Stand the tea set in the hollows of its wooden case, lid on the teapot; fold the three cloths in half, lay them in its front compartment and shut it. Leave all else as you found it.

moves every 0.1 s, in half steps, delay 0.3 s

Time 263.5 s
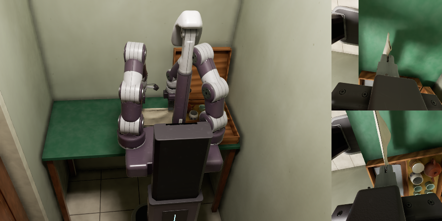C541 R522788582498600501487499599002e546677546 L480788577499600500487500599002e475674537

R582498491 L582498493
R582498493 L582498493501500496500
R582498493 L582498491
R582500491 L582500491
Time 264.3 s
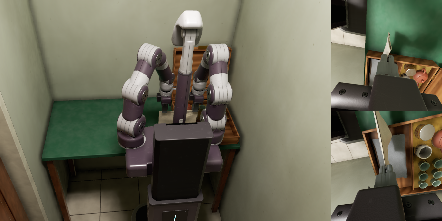C541 R556787579499600501487498599002e562673540 L515788573500600500487500599002e491676536

R582500493 L582500493
R580500493 L582500493
R580500493 L580500491
R578504492 L578504492
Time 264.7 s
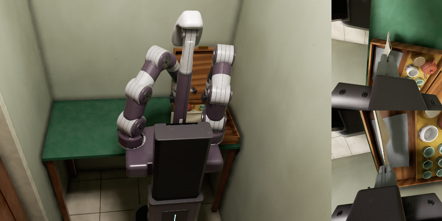C541 R574787578499600502487498599002e569672539 L532788572500600500487500599002e499678536

R568522491 L568524491
R554542491 L554544489
R531556492 L532556490
R511556493 L511556493
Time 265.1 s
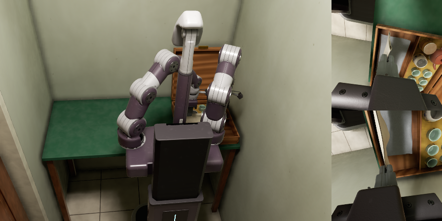C541 R590788576499600502487498599002e575673539 L548789570499600500487500599002e509683537

R499542494 L499544494
R496526497 L497528496
R497518506500500498500 L496520503500500500500
R496518512498500500500 L496516512498500500500
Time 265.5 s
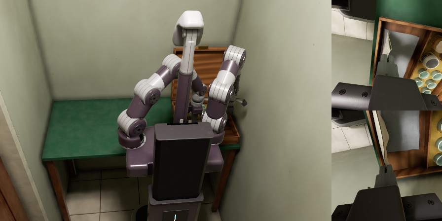C541 R596800574500600501487499599002e582678547 L554800568500600499487500599002e517690539

R496518516498500500500 L496518518
R496518518498500500500 L496518518498500500500
R496516518 L496518516498500500500
R496516516498500500500 L496516516498500500500
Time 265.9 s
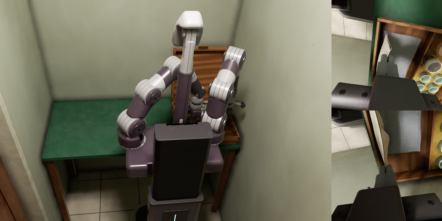C541 R596804576500600500487500599002e584682552 L554805569500600498487501599002e518693542

R496516516 L496516516
R496516516498500498500 L496516514498500500500
L497510508
R498502502500500500500
